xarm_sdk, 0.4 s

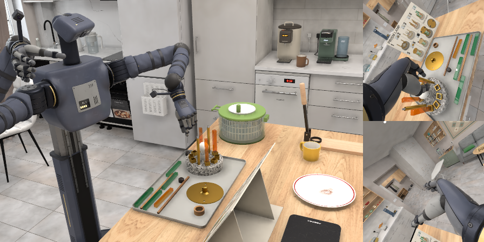R 518 -381 647, 95 29 -13, 30 -95 5, 96, tips 15 -12 123, 21 106 124, 4 106 125, -13 107 122, -28 104 102. L 489 202 198, 5 4 -100, -89 45 -2, 10, tips 15 -29 125, 16 -65 126, 7 -43 74, -10 -40 66, -21 -39 60. Camera 1409 -892 866, -60 70 -40, 77 63 -6
right.set_servo_cartesian([517.7, -380.7, 646.6, 160.9, -81.9, 36.5])
right.set_gripper_position(850)
right.move_thumb(14.9, -12.0, 123.1)
right.move_index(21.1, 105.6, 124.2)
right.move_middle(3.9, 106.3, 125.3)
right.move_ring(-12.5, 106.7, 121.6)
right.move_little(-28.2, 104.4, 102.2)
left.set_servo_cartesian([488.8, 201.5, 198.4, -178.8, 3.4, -116.9])
left.set_gripper_position(93)
left.move_thumb(15.1, -28.8, 124.6)
left.move_index(15.5, -65.3, 126.0)
left.move_middle(6.6, -43.2, 73.8)
left.move_ring(-9.7, -40.3, 65.9)
left.move_little(-21.4, -39.0, 59.5)

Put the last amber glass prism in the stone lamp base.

right.set_servo_cartesian([517.2, -380.4, 646.9, 160.8, -81.9, 36.6])
left.set_servo_cartesian([504.1, 105.4, 176.8, -178.9, -6.2, -104.1])
left.set_gripper_position(95)
left.move_thumb(15.3, -28.6, 124.6)
left.move_index(15.5, -65.1, 126.0)
left.move_middle(6.5, -43.4, 73.4)
left.move_ring(-9.7, -40.5, 66.0)
left.move_little(-20.9, -39.2, 59.2)
